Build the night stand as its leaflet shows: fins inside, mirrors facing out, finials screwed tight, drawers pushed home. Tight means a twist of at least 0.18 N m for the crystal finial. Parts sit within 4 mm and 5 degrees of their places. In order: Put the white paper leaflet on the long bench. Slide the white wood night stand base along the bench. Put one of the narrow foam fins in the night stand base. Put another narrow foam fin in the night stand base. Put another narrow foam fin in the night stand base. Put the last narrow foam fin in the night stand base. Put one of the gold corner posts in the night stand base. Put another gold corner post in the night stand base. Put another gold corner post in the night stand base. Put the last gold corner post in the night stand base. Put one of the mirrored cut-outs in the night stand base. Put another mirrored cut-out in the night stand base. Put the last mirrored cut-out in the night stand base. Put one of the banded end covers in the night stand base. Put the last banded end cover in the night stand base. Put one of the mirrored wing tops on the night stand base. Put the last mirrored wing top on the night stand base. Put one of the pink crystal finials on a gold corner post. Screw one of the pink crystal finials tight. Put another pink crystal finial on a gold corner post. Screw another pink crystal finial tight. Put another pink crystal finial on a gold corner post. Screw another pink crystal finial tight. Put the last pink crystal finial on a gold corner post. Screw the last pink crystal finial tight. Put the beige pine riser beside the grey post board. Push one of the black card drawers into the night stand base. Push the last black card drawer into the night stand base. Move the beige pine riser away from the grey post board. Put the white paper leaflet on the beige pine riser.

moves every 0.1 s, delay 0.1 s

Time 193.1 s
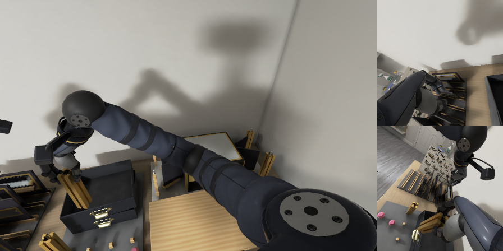C535 R424590324500600500401500511022t515527624i525564626m507565625r490542556l478541551e506593338 L366595326495600503575506434017t515469625i524437626m506437626r490460566l478461559e380551227 E457535

R526497559500527499500
R525497558500526499500
R525498558501526500500
R526499559501526500500
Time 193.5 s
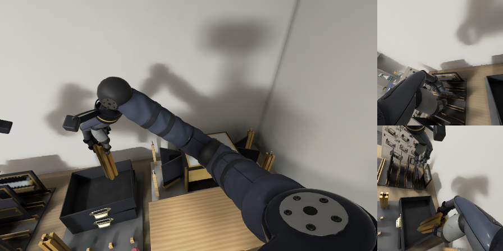C535 R437589353500600499415500553022t515527624i525564626m507565625r490542556l478541551e520591344 L366595326495600503575506434017t515469625i524437626m506437626r490460566l478461559e380551227 E457535

R527499559501526499500
R526498559501526499500
R525498559501527500500
R525499558501527500500
